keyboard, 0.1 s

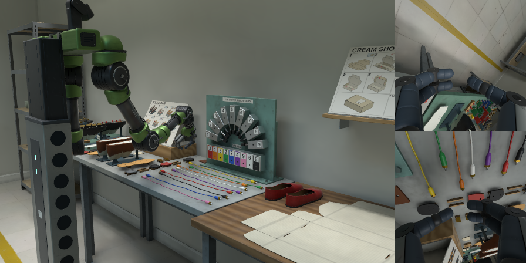R -88 455 2066, -30 94 14, -77 -15 -62, 22, tips 0 -20 129, 12 19 130, -12 19 130. L -915 423 2275, -40 88 26, -84 -46 29, 23, tips 0 20 130, 12 -19 130, -12 -19 130. Base. Camera 564, 0 17 99, 100 1 0

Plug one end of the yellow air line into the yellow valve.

R> d6 f2 w7
